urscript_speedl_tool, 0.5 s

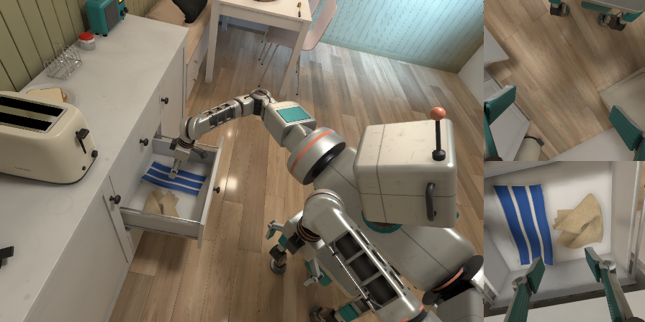R -125 977 765, -24 97 1, -10 -1 -99, 70. L 260 737 299, 0 100 0, 62 0 -78, 144. Camera 1572, 13 75 65, 98 -17 0

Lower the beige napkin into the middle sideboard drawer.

speedl(in_tool([0.001, 0.000, 0.000, 0.00, 0.00, 0.00]), a=5) # right
rq_move(132) # right
speedl(in_tool([0.000, 0.000, 0.000, 0.00, 0.00, 0.00]), a=5) # left
rq_move(0) # left
